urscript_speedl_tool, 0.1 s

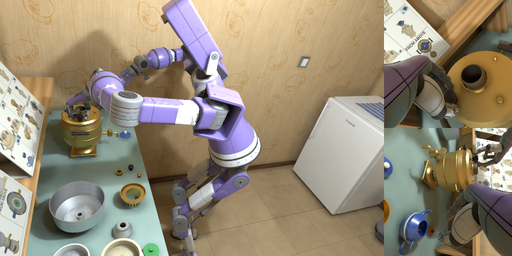R -320 707 1292, -64 76 13, -20 1 -98, 14, tips 15 26 124, 15 67 125, 6 44 75, -10 41 66. L -379 665 959, 1 100 0, 100 -1 1, 30, tips 14 -24 124, 24 -69 125, 6 -69 125, -10 -41 61. Base. Camera 909, 9 56 83, 99 -16 0

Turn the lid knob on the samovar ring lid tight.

speedl(in_tool([0.000, 0.000, 0.000, 0.00, 0.00, 0.00]), a=5) # right
rq_move(217) # right
set_thumb([0.000, 0.000, 0.000]) # right
set_index([0.000, 0.000, 0.000]) # right
set_middle([0.000, 0.000, 0.000]) # right
set_ring([0.000, 0.000, 0.000]) # right
speedl(in_tool([-0.001, 0.004, 0.001, -0.03, 0.00, -1.98]), a=5) # left
rq_move(176) # left
set_thumb([0.000, 0.000, 0.000]) # left
set_index([0.000, 0.000, 0.000]) # left
set_middle([0.000, 0.000, 0.000]) # left
set_ring([0.000, 0.000, 0.000]) # left
set_base([0.000, 0.000, 0.00])
